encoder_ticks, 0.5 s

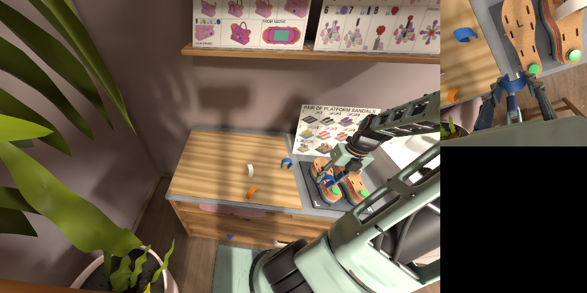R joints 57 27 25 109 -15 46 -19, 398 -271 160, 0 1 -100, -9 -100 -1, 53. Torso joints 377. Base. Camera 0 145 714, 69 8 -72, 12 -99 0
2694,2360,2330,3293,1879,2576,1832,53,377,0,0,2048

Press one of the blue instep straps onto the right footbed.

2739,2507,2322,3032,1845,2698,1706,44,376,0,0,2048
